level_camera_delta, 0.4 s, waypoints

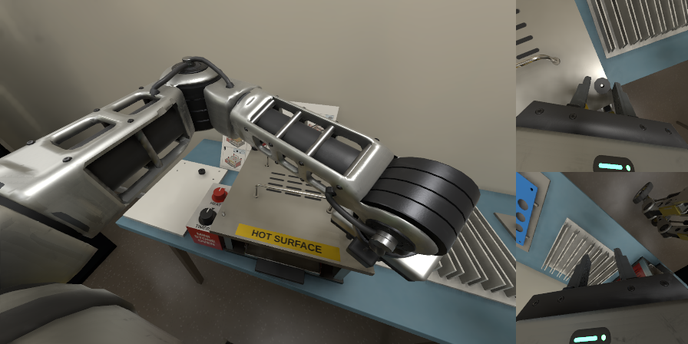R 445 212 41, 3 100 8, -84 7 -54, 43. L 193 303 144, 33 91 27, 64 0 -77, 40. Base. Head 20 42. Camera 1344, 0 67 74, 100 0 0

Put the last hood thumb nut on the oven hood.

R500500500 L499488501500500500500 B500500500 E499500
